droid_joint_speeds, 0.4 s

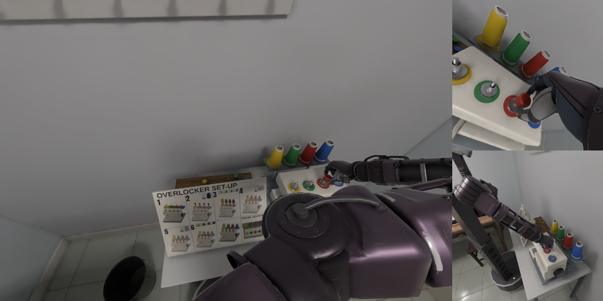R joints 61 137 -121 106 16 0 88, 54 -585 244, 1 0 -100, 72 -69 0, 17, tips 13 18 105, 12 60 106, 6 36 62, -8 34 56, -18 33 50. Torso joints 769. Base. Head -45 46. Camera 103 -61 751, 49 -49 -72, -71 -71 0

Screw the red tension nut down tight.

[0.00, 0.01, 0.00, 0.00, 0.00, 0.00, 0.00, 0.78, 0.000, 0.000, 0.000, 0.000, 0.003, 0.000, 0.000, 0.000, 0.000, 0.000, 0.000, 0.000, 0.000, 0.000, 0.000, 0.000, 0.000, 0.000, 0.000, 0.00, 0.00]
